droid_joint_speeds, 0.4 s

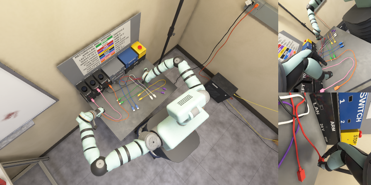R joints 97 36 -115 93 84 -97 118, 539 -204 58, -10 -57 -82, 99 -17 0, 2, tips 13 28 104, 13 49 106, 5 37 55. L joints 121 103 -124 103 -56 71 87, 411 369 236, 0 0 -100, -26 97 0, 13, tips 13 -22 104, 13 -57 105, 5 -37 62. Torso joints 263. Base. Camera 108 336 1304, 24 -25 -94, -61 -79 6

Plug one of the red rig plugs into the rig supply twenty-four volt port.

[0.02, 0.02, 0.15, 0.03, -0.86, 0.81, -1.09, 0.99, 0.002, 0.017, -0.008, 0.004, -0.014, -0.007, 0.000, 0.003, -0.008, -0.01, -0.01, 0.00, 0.00, 0.01, -0.01, 0.00, 0.84, 0.000, 0.000, 0.000, 0.000, 0.000, 0.000, 0.000, 0.000, 0.000, 0.002, 0.000, 0.000, 0.000]
